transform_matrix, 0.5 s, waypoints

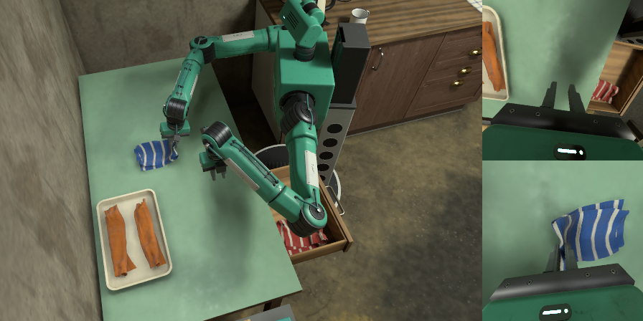R 562 214 842, 17 5 -98, 93 33 18, 10. L 353 476 1012, -1 -1 -100, -94 -33 1, 24. Base. Camera 278 1251 2139, 0 -60 -80, -100 -3 2
right matrix: -0.334 0.927 0.172 0.562 0.942 0.330 0.053 0.214 -0.007 0.180 -0.984 0.842; gripper: 0.010
left matrix: 0.332 -0.943 -0.006 0.353 -0.943 -0.332 -0.007 0.476 0.005 0.008 -1.000 1.012; gripper: 0.024
base: 0.000 0.000 0.000

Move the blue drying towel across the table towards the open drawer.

right matrix: -0.334 0.938 0.095 0.598 0.943 0.333 0.023 0.227 -0.010 0.098 -0.995 0.920; gripper: 0.006
